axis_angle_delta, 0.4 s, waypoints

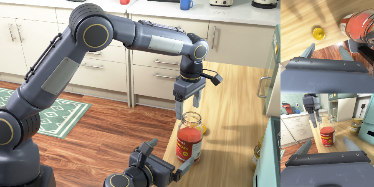R 472 317 96, 35 92 -17, 94 -35 0, 110. L 481 520 104, 0 0 -100, -44 -90 0, 84. Camera 578 -275 665, -27 80 -53, 95 31 -1

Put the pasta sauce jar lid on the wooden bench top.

right position: 0.0 0.0 0.0; rotation: -0.38 -0.90 0.22 0.1
left position: -1.0 -0.7 0.8; rotation: -0.52 0.85 -0.02 0.3
